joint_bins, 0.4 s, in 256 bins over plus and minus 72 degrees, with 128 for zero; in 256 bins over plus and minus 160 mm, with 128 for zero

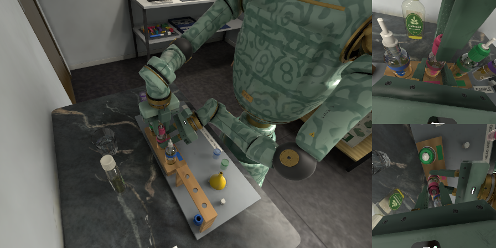R joints 60 3 -54 78 96 -138 -164, 505 -15 134, 0 0 -100, -100 -3 0, 25. L joints 53 15 -94 97 8 -90 119, 504 -14 71, 87 -14 -47, -16 -99 0, 36. Torso joints 321. Base. Camera 645 370 607, -35 -57 -74, -88 47 6

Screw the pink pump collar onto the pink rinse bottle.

131 130 123 128 129 134 209 38 128 128 128 128 128 128 128 65 128 128 128 128
